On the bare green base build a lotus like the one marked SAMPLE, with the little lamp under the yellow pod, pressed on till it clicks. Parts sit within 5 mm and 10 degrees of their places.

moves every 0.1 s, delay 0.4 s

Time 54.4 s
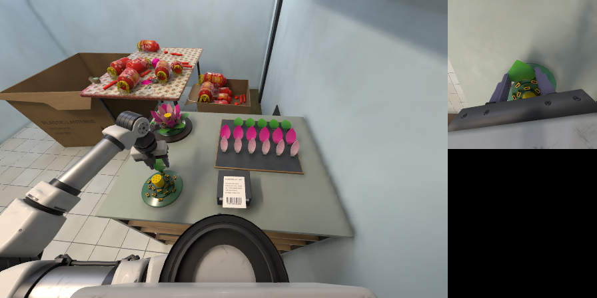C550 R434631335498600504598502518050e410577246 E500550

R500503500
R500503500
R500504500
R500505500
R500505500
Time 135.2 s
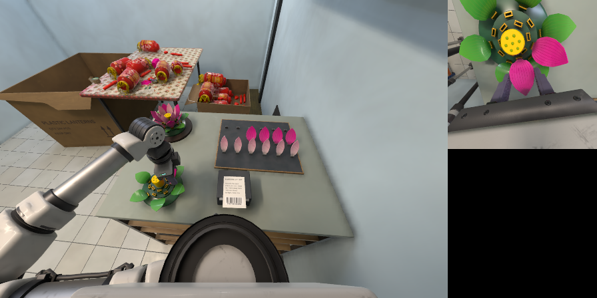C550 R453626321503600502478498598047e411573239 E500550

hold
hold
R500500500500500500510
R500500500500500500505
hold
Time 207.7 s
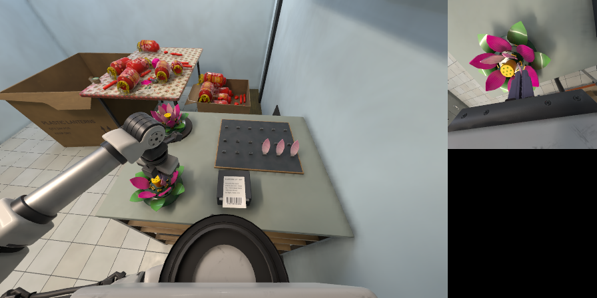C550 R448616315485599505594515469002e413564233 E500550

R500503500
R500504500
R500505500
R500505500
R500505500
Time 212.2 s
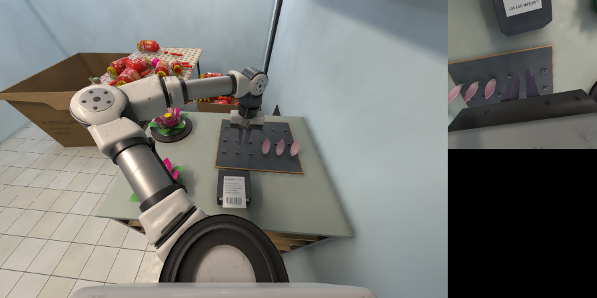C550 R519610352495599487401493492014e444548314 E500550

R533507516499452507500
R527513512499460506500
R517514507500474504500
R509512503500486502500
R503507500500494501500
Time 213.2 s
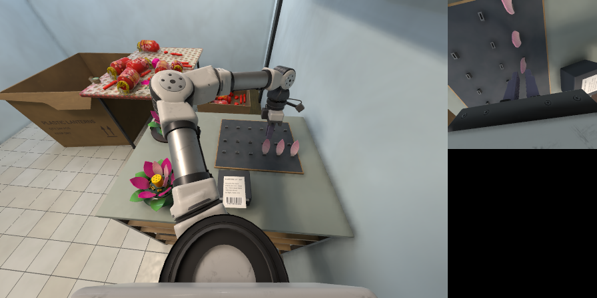C550 R546616365498598481492481402014e471548330 E500550

R500515498
R500517497
R500514497
R500508498
hold
R500501500
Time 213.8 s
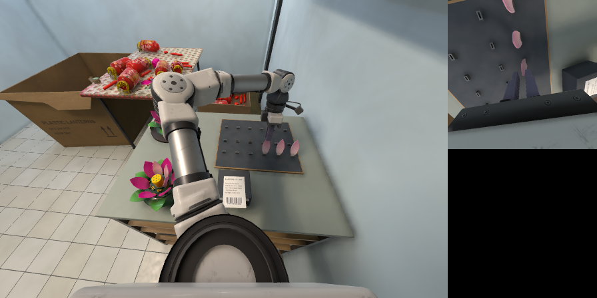C550 R546620365498598481492481402014e471549330 E500550

R500500500500500501486
hold
R500500500
hold
hold
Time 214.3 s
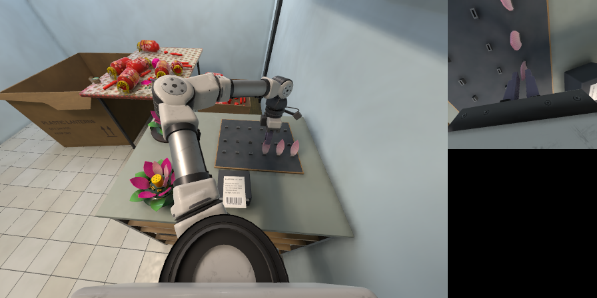C550 R546624364498598481492481402014e470551331 E500550

hold
hold
hold
R500493500
R500483499
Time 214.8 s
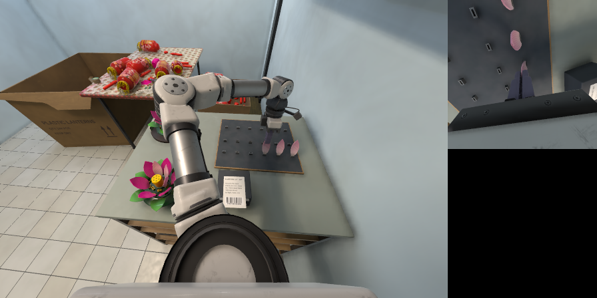C550 R546624364497598481492481402003e471551331 E500550

R498467499500501499500
R495455497501504499500
R485445492501512498500e482488488
R473443485502521497500e470494484
R457456479502531495500e456499477
R447473473503539495500e448502470
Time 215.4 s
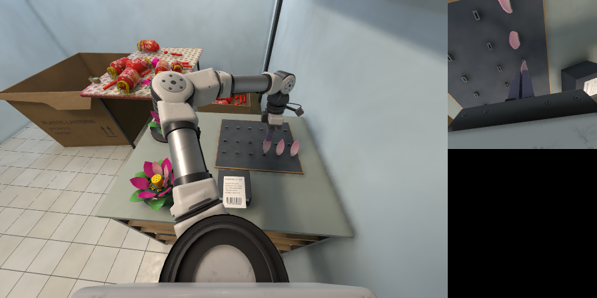C550 R546619364497598481492481402002e470548329 E500550

R442488470503543495500
R441497469503545495500e444512460
R440501469503546496500
R440501468504546497500e449519451
R440501468504546497500e453512441
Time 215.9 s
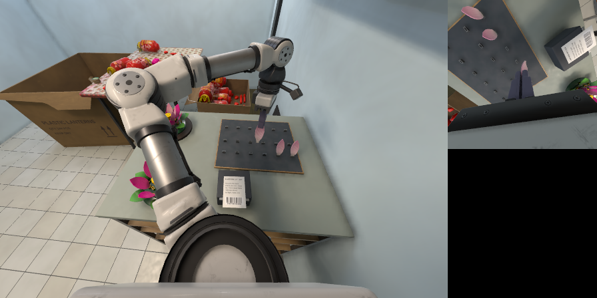C550 R530594356498599487451487414002e453544319 E500550

R440501469504546498500e459502431
R440501469503546499500e465501426
R441501469503546500500e471505423
R441502469504546501500e478509421
R441501469504546502500e486507417
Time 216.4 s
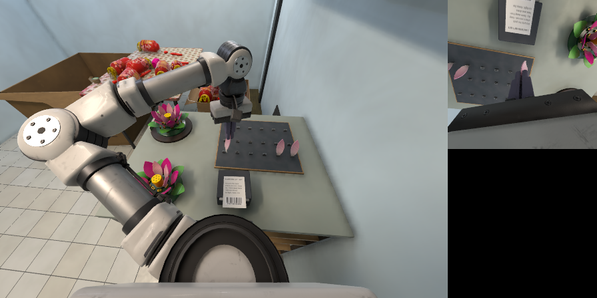C550 R500593340498600496403497475002e427551295 E500550

R441500469504546503500e494508417
R441500470504545503500e499520425
R444501472503543504500e504520432
R449502475503539504500e511511438
R460506480502531504500e512506451
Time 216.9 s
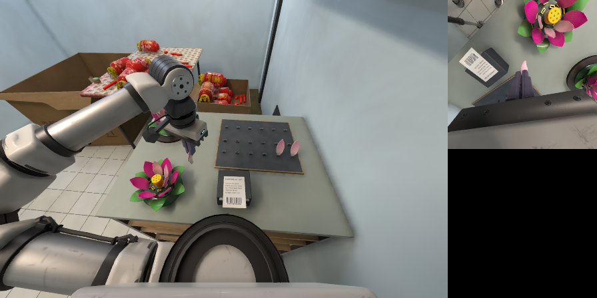C550 R470593323497600504415496553002e414554255 E500550

R472514485502522503500e509513467
R484528492501513502500e502527484
R492538497501507501500e499536493
R497541499e498539499
R500536500e498533499
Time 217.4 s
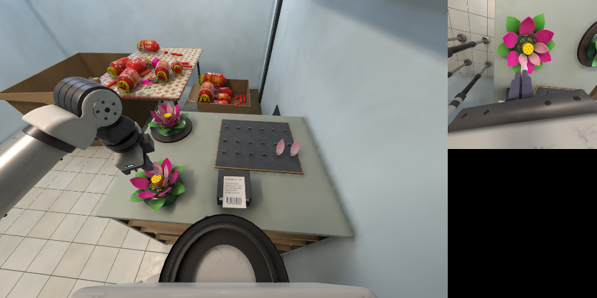C550 R444594309498599512469488594002e416561221 E500550

R501524500
R500514500e500518502
Re500511503
R500502500
hold
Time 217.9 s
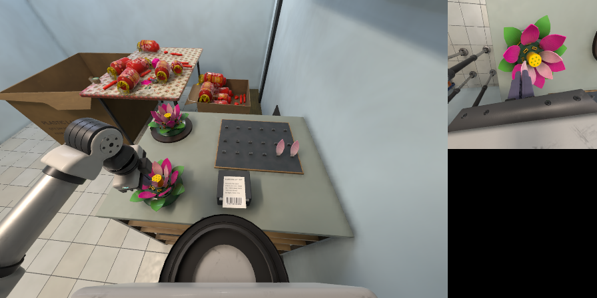C550 R439611307498599513482487597002e417578216 E500550

hold
hold
R501501499
R501502499
R501503499
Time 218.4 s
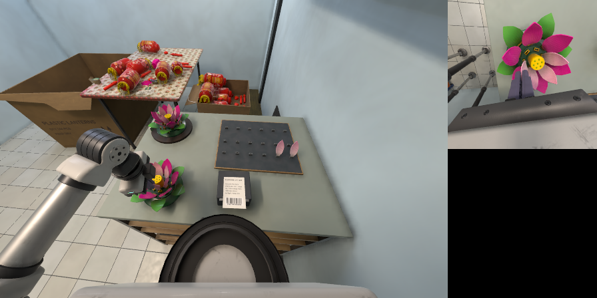C550 R439616307497599513482487597002e417584216 E500550

R500503500
R500503500e500507501
R500503500e500511503
R500504500e500511502
R500504500
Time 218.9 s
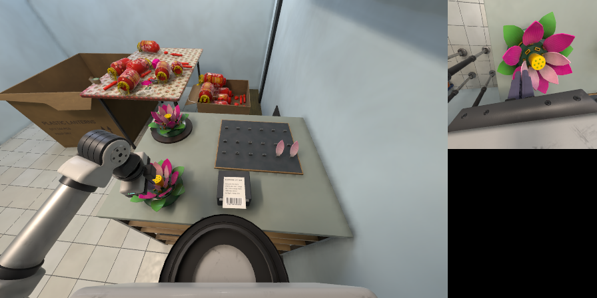C550 R440617307497599513482487597002e417584216 E500550

R500505500
R500505500
hold
hold
hold
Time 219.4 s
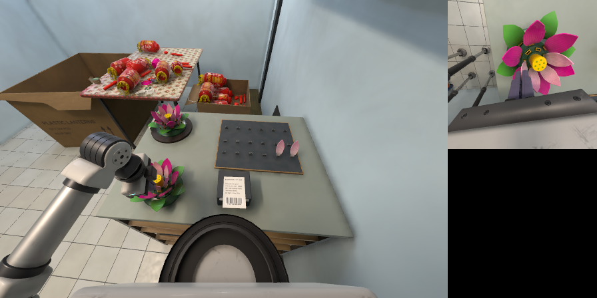C550 R440618307497599513482487597002e417587216 E500550

R500500500500500500512
hold
hold
hold
hold
hold
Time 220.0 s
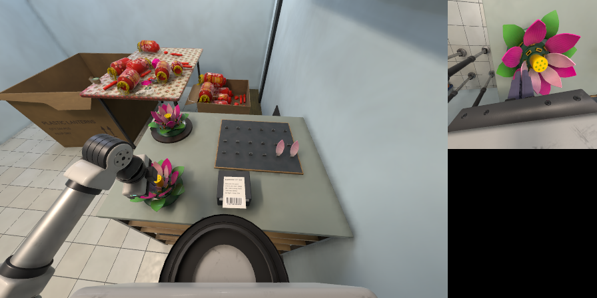C550 R440619307497599513482487597003e417588216 E500550

R500492499
R500484498
R503479499e498477500
R508480501499500500500e497466501
R520487507498501500500e494468514
R533495514497502500500e489479533
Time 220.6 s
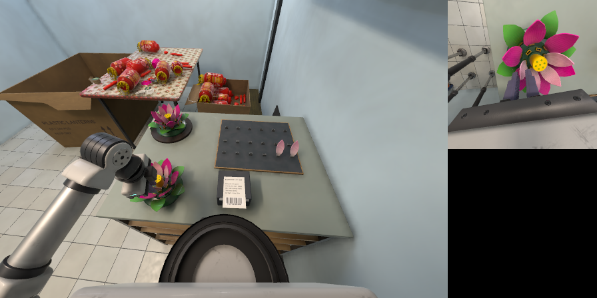C550 R440618306498599513482487597014e417588216 E500550

R547501523496503500500e485481553
R557501527495504500500
R563500529495504500500
R564500529495504500500
R564500530496504499500
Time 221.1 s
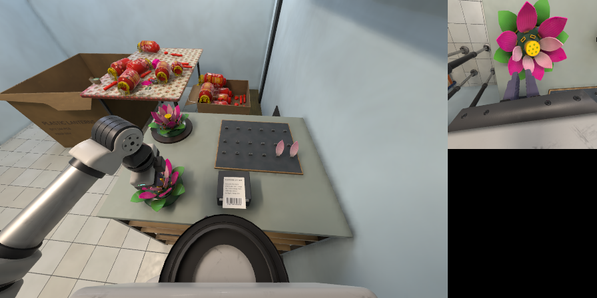C550 R449611310497599510484489598014e414576222 E500550

R563500530496504499500
R563500531495504499500
R564500531495504499500
R564499531496504499500
R564499530496504499500
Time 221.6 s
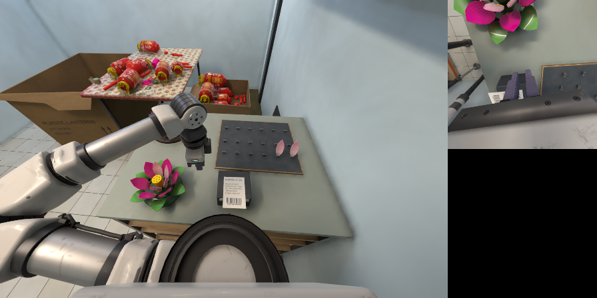C550 R478611324497600503490497599014e412562263 E500550

R564499531496504499500
R564500532496504499500
R563500531495504499500
R563500531495504499500
R563500531496504499500
